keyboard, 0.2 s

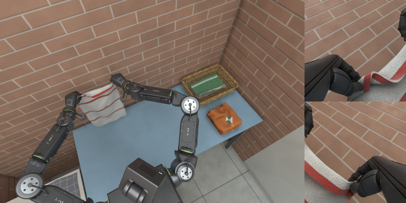R -299 812 652, -55 69 47, -52 -72 45, 0, tips 10 35 103, 18 45 106, 0 45 107, -11 39 103, -24 40 92. L -480 812 558, 2 68 73, 8 73 -68, 1, tips 14 -30 105, 18 -44 106, 5 -43 106, -11 -40 104, -23 -40 92. Base. Camera 1328, -6 85 52, 100 7 0

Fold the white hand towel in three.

L> r1 x1
